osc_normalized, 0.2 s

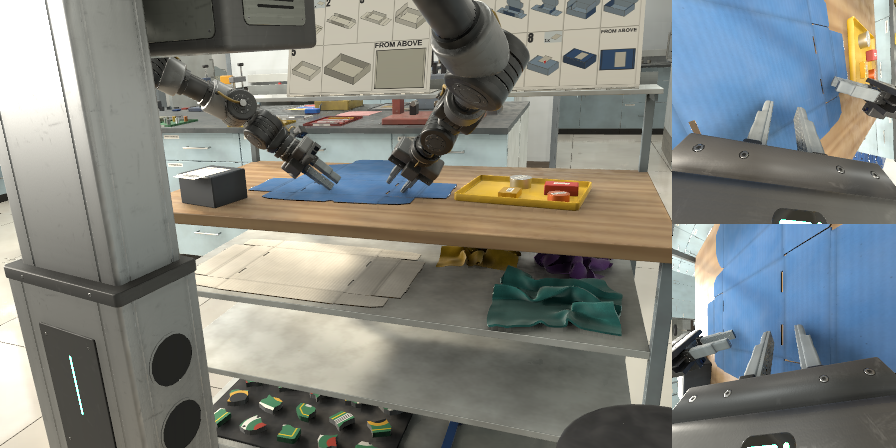R 669 -35 29, 39 66 -65, 32 -76 -57, 29. L 637 131 28, 38 -66 -65, -34 -75 57, 29. Base. Camera -507 -583 331, 81 50 -29, 51 -86 -5

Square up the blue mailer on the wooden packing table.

[-0.057, -0.002, -0.004, 0.000, 0.000, 0.000, 0.46, -0.046, -0.001, -0.005, 0.000, 0.000, 0.000, 0.45, 0.000, 0.000, 0.000]
